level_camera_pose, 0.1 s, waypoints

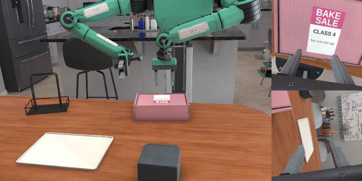R -92 358 1286, -9 17 -98, -2 -99 -17, 50. L 119 402 1218, 0 100 -1, -99 0 10, 60. Base. Camera 542, -2 33 94, 100 5 0
R477590571491517402498401483050 L530600555500600499401500510060 B500500500

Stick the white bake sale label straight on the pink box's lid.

L549585557500600499401500510060 B500501500
